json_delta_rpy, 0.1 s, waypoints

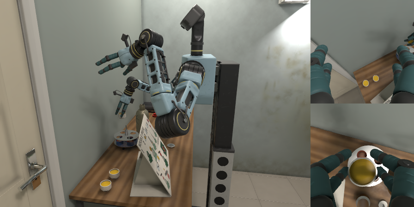R 535 -112 243, 41 12 -90, 27 -96 -1, 29, tips 19 -25 130, 19 21 129, -19 32 131, -19 -31 131. L 395 302 583, 81 -31 -50, -44 -89 -16, 112, tips 19 66 131, 19 -66 131, -19 -66 131, -19 66 131. Base. Camera 61 1133 684, 18 -94 -28, -98 -18 -1

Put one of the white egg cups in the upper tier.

{"right": {"position": {"x": 7.2, "y": -31.8, "z": -9.3}, "rotation": {"roll": -0.1, "pitch": 0.0, "yaw": -12.5}, "thumb": {"thumb_x": 0.0, "thumb_y": -0.2, "thumb_z": 0.2}, "index": {"index_x": 0.0, "index_y": -0.3, "index_z": -0.1}, "middle": {"middle_x": 0.0, "middle_y": -12.5, "middle_z": -1.8}, "ring": {"ring_x": 0.0, "ring_y": 12.2, "ring_z": -1.9}}, "left": {"position": {"x": 0.0, "y": 0.1, "z": 0.0}, "rotation": {"roll": 0.1, "pitch": 0.0, "yaw": 0.0}}, "base": {"forward": 0.2, "left": 0.0, "turn_left": 0.0}}
